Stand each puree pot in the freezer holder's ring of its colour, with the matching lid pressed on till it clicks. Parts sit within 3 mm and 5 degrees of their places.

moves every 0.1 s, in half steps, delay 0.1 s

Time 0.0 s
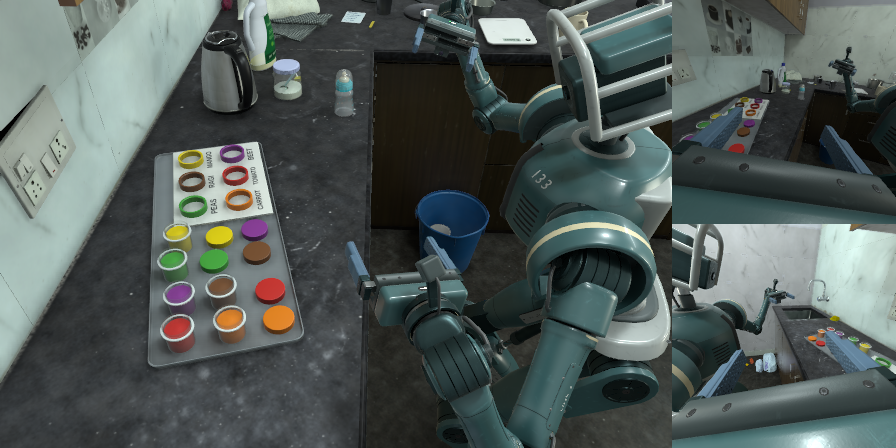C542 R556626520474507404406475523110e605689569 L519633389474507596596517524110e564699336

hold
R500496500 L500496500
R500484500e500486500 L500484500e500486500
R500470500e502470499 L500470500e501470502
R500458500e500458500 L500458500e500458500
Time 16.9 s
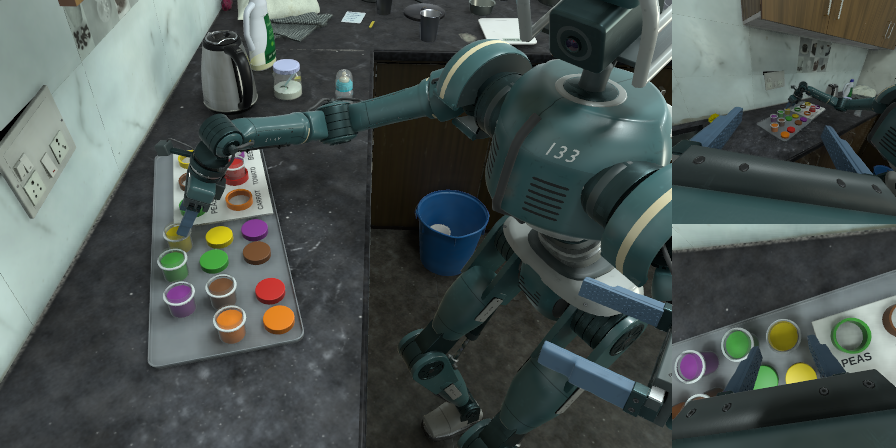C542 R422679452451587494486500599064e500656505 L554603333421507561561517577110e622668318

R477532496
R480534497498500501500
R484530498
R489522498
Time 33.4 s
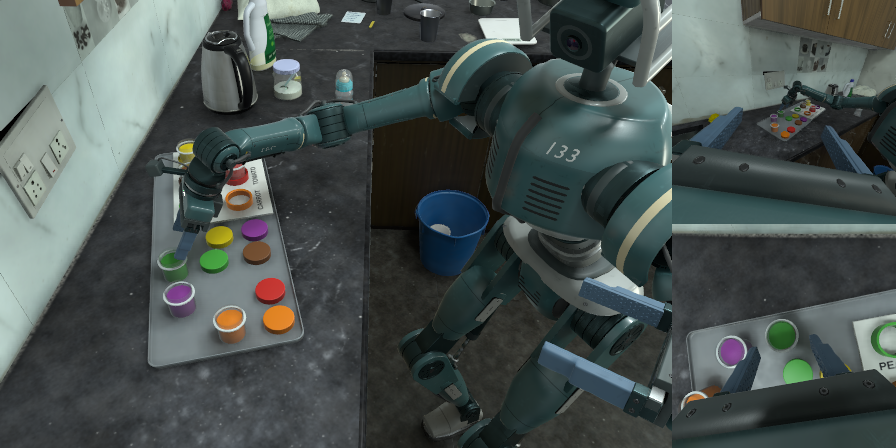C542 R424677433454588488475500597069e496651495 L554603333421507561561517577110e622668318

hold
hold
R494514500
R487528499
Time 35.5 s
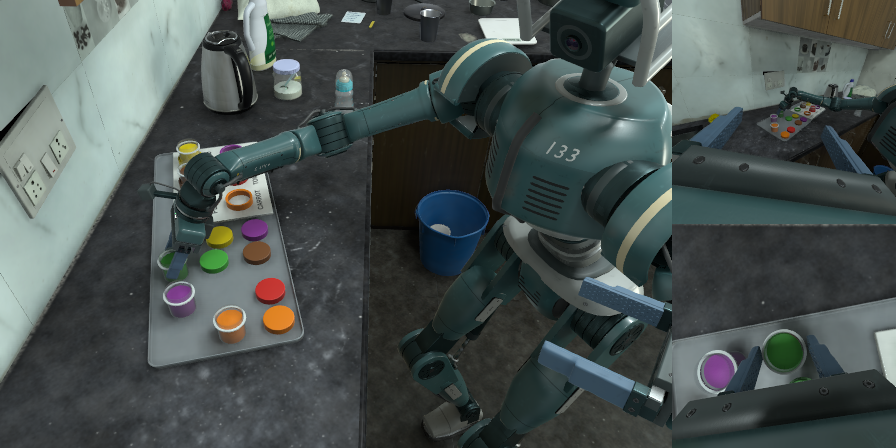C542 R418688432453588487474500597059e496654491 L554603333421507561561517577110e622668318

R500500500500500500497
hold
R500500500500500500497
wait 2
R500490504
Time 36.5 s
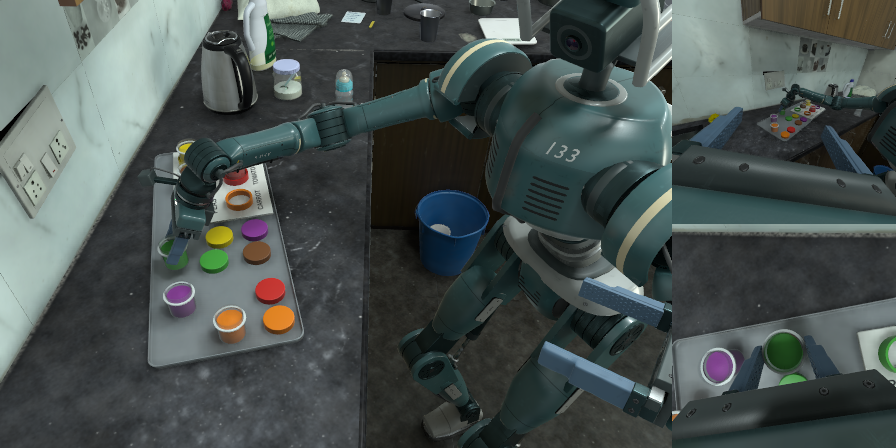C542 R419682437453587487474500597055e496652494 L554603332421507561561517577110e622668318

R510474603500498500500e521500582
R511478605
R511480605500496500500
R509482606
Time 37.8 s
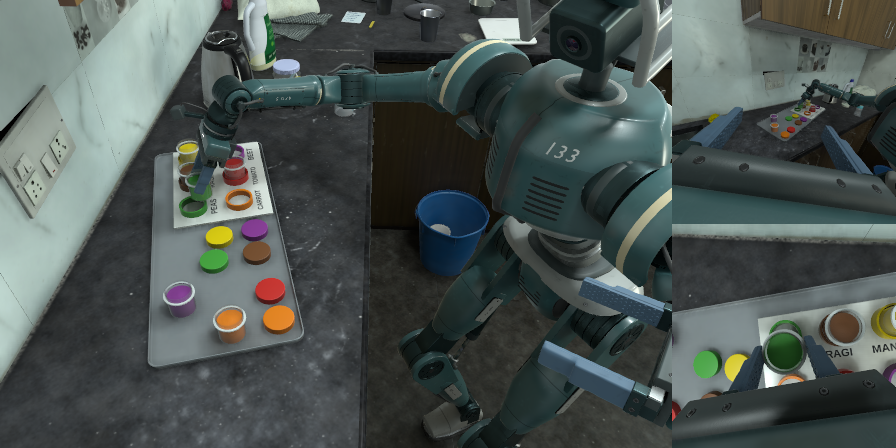C542 R424677481454588485470501595055e510648530 L554603333421507561561517577110e622668318

R477508492503500501500
R472514489
R477518492
R486520497
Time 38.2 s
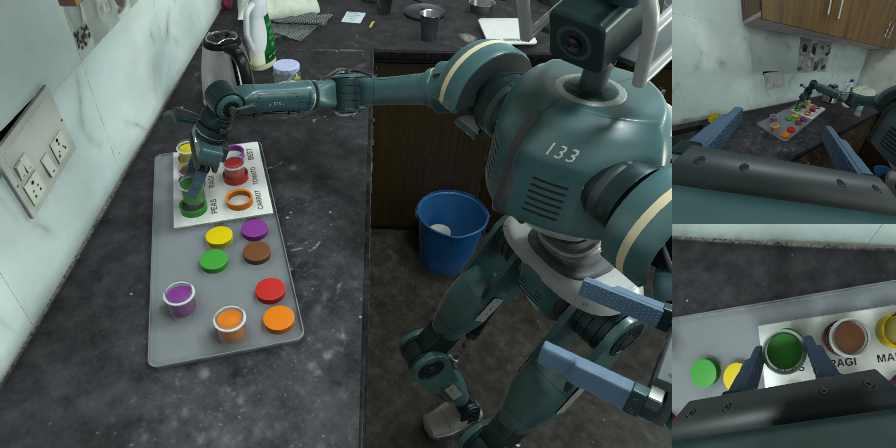C542 R419680479454588486470499595055e507649526 L554603333421507561561517577110e622668318

R495524498
R498526501
R501522502
R500516500
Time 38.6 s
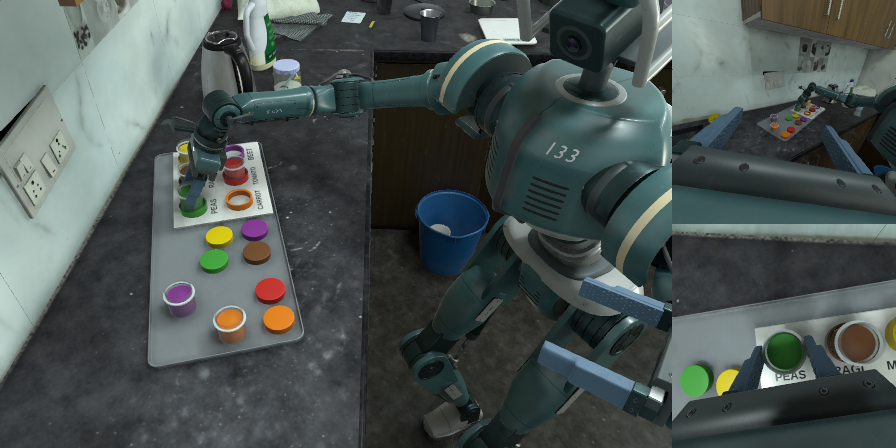C542 R418685479454588486470499595055e507651525 L554603333421507561561517577110e622668318

hold
hold
hold
R500502500500500500513
hold
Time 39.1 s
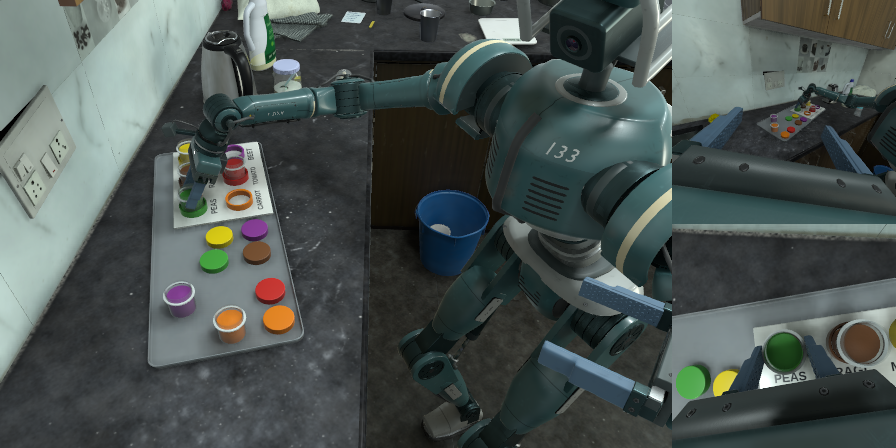C542 R418686479454587486470499595055e507651525 L554603333421507561561517577110e622668318

R500500500
hold
R505488502
R515470505
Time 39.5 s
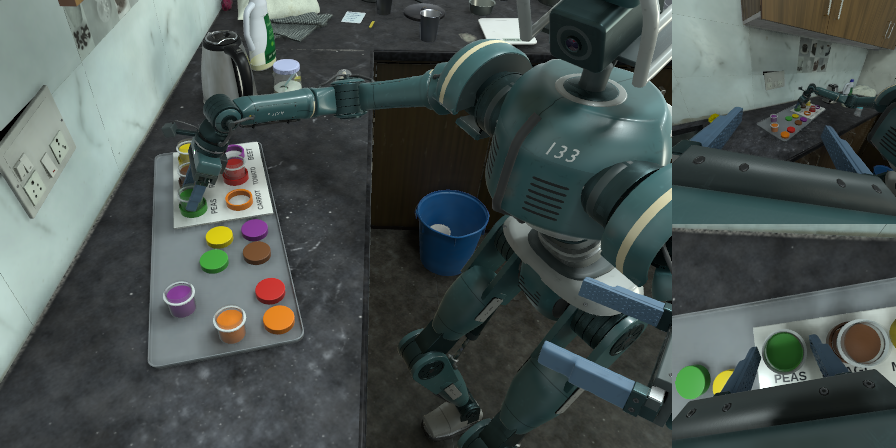C542 R418686479454588486470499595068e507651525 L554603333421507561561517577110e622668318

R529448497502500499500
R544434481
R551440454
R550462425499500498500
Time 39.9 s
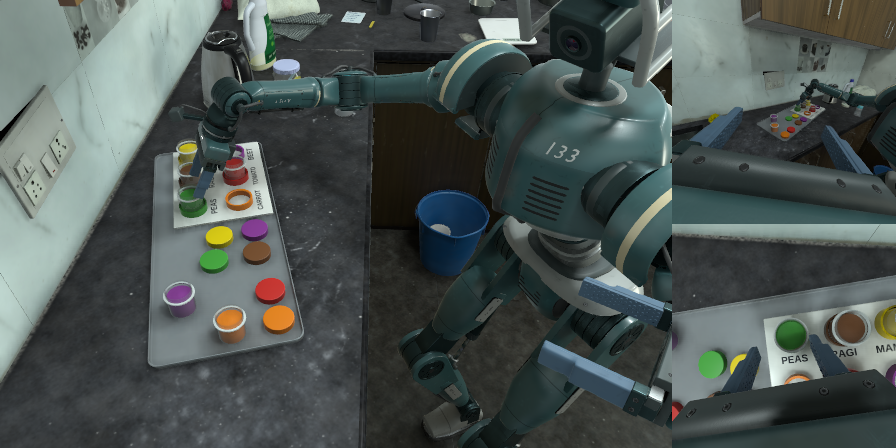C542 R426675477454588487470499596068e508648528 L554603333421507561561517577110e622668318

R547484406
R542498398501498497500
R539504397
R539504397
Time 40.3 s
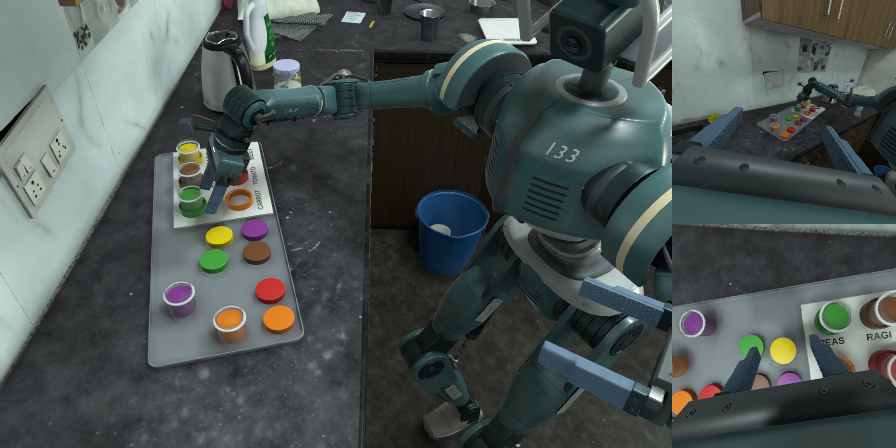C542 R435671457455588487470499595068e504650521 L554603333421507561561517577110e622668318

R542504398
R540502399499500498500
R539504397501500497500
R539504397
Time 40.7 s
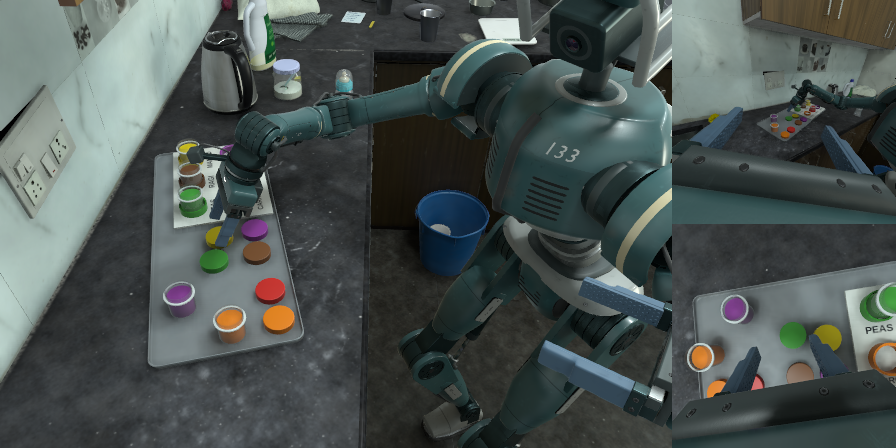C542 R444672435456589487470499595068e499653507 L554603333421507561561517577110e622668318

R539504397
R540502399e488490421
R538506399499498498500e487476428
R533510403e491476428
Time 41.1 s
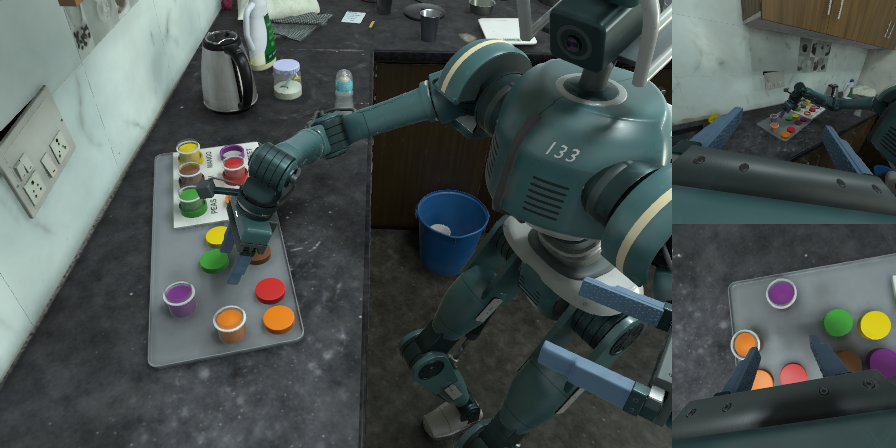C542 R453673412456589487470499595068e496653489 L554603333421507561561517577110e622668318

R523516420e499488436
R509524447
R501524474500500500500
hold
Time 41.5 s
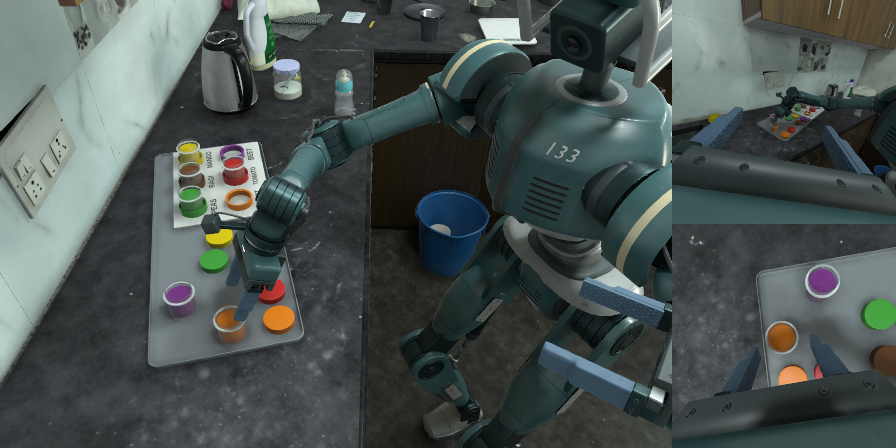C542 R456677397457589487469499595068e495650476 L555603333421507561561517577110e622668318

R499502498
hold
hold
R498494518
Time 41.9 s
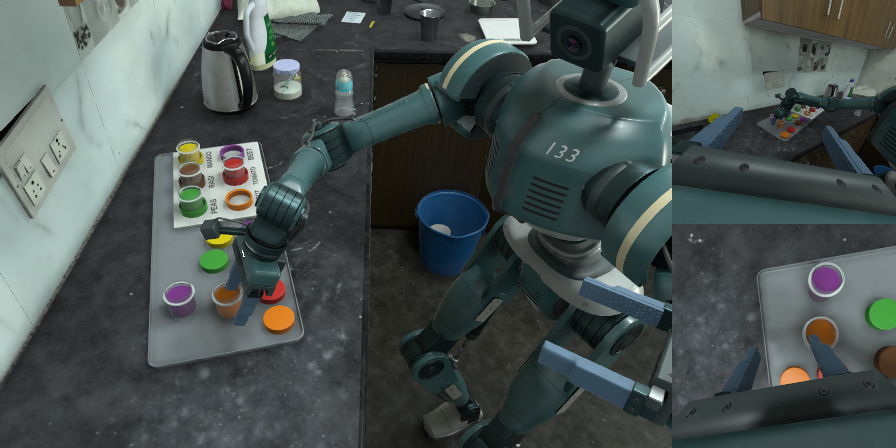C542 R456678397457589487469499595068e496650475 L554603333421507561561517577110e622668318

R497490537
R494488556499498498500
R492490561
R490502545
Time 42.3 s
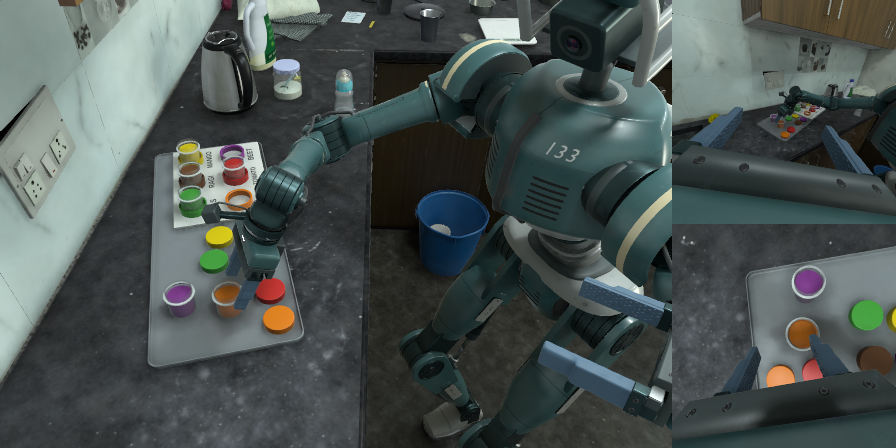C542 R455676406457589486468499595068e495650481 L554603333421507561561517577110e622668318

R487518522500500500500
R491516505
R496506501
hold
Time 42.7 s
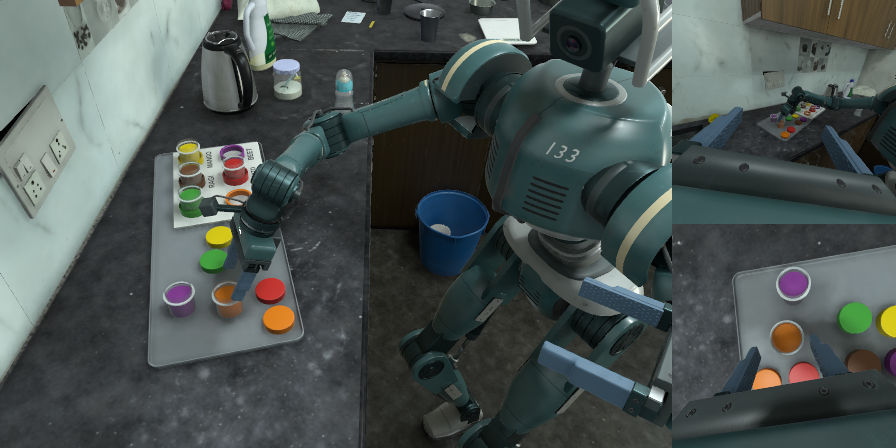C542 R453678410457589486468500595068e495651487 L554603333421507561561517577110e622668318

hold
R494514502
R488528502498502501500
R483536500
R482538498
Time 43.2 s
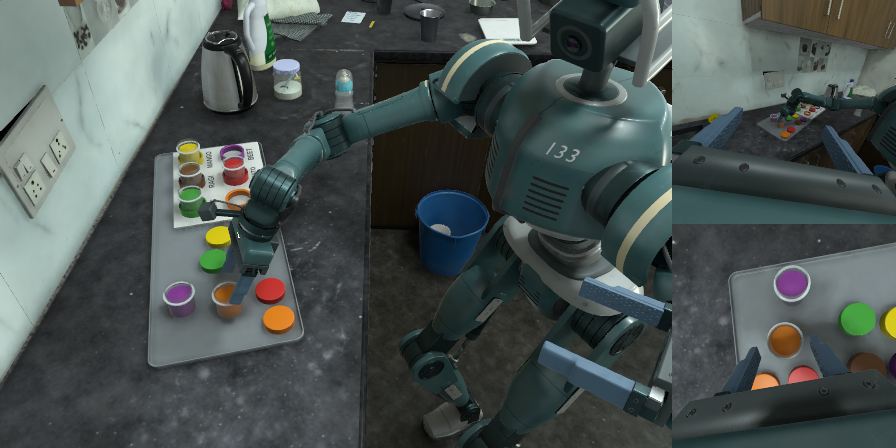C542 R452682410457589486469500595068e496653488 L554603333421507561561517577110e622668318

R485532495
R490524495
hold
hold
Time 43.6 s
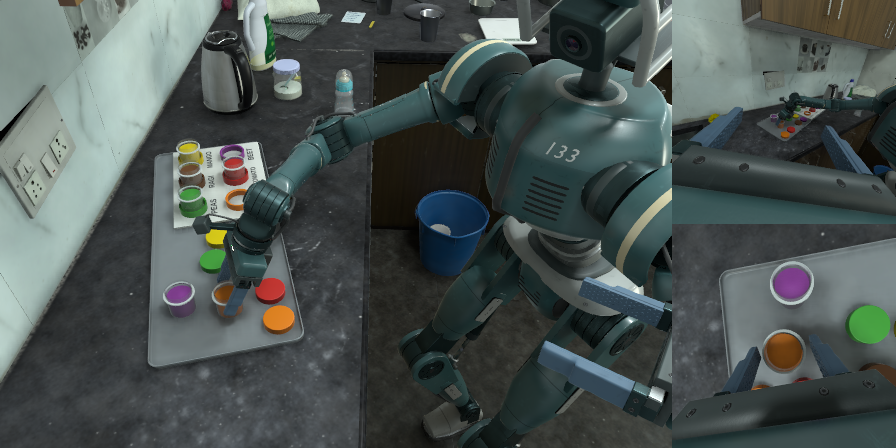C542 R449688410457589486469500595068e497655487 L554603333421507561561517577110e622668318

R500500500
hold
R500500500500500500497
R500500500500500500496
R500500500500500500497
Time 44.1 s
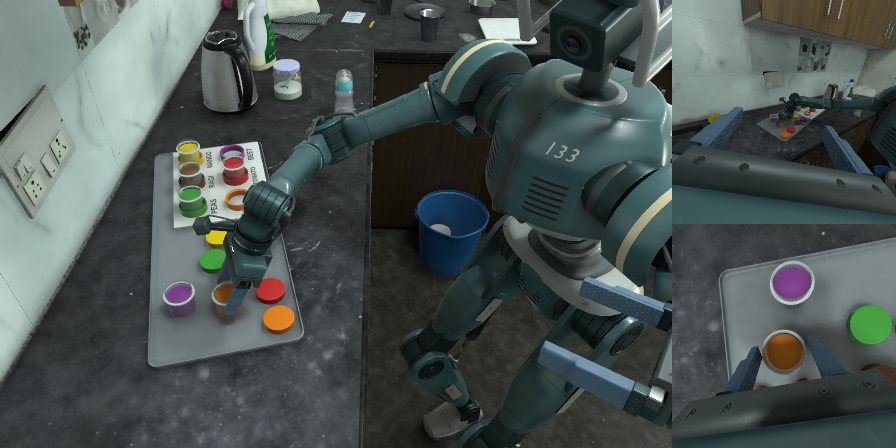C542 R449688410457589486469500595064e497655487 L554603333421507561561517577110e622668318

hold
R500500500500500500497
hold
R500500500500500500497
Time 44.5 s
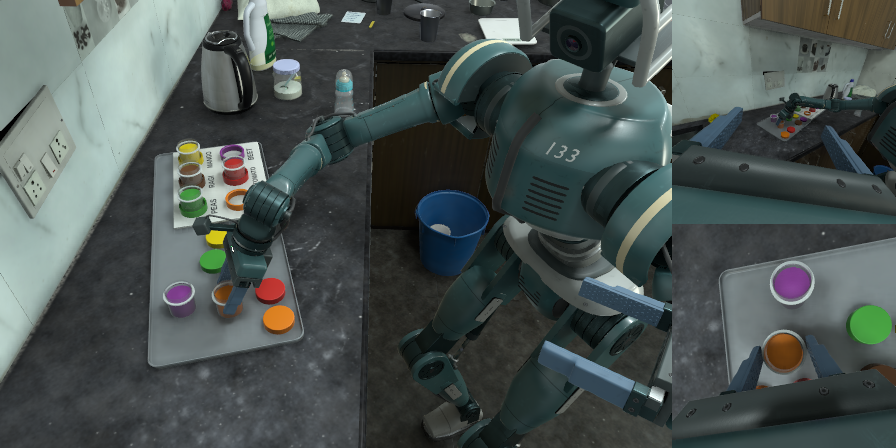C542 R449688410457589486469500595059e497655487 L554603333421507561561517577110e622668318

hold
R500500500500500500497
hold
R501496502
R500480511
R499464526
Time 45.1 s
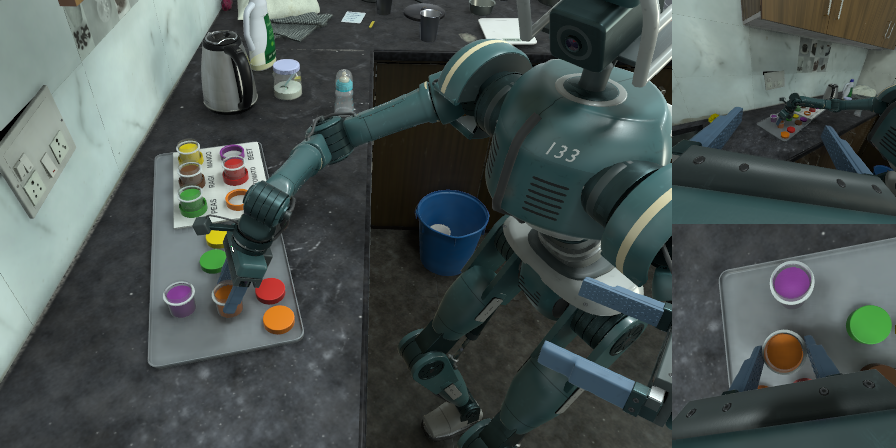C542 R449688410457589486469500595056e497655487 L554603333421507561561517577110e622668318

R499462558500502500500
R500468588
R498476606500502500500
R499482612500502500500
